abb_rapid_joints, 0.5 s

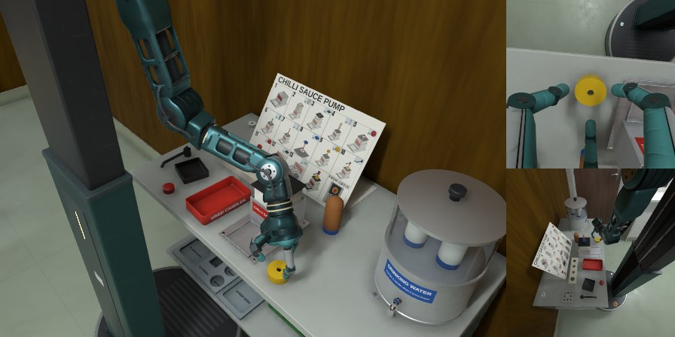R joints 73 8 70 -33 -52 -122, 147 -382 62, 1 0 -100, 43 90 0, 72, tips 0 -45 152, 38 22 152, -38 22 152. Torso joints 839. Base. Camera -382 -836 907, 54 56 -62, 72 -69 1
MoveAbsJ [73.2,8.2,70.1,-33.2,-51.6,-122.5], vmax, fine, tool0;
g_MoveTo 71.8;
Set_thumb [0.0,-44.7,152.3];
Set_index [38.1,22.0,152.3];
Set_middle [-38.0,22.0,152.3];
Set_torso [838.9];
Set_base [0.0,0.0,0.0];

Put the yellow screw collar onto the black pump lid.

MoveAbsJ [73.2,12.0,54.3,-40.0,-41.9,-112.6], vmax, fine, tool0;
g_MoveTo 71.9;
Set_thumb [0.0,-44.2,152.3];
Set_index [38.8,21.8,152.4];
Set_middle [-38.8,21.8,152.3];
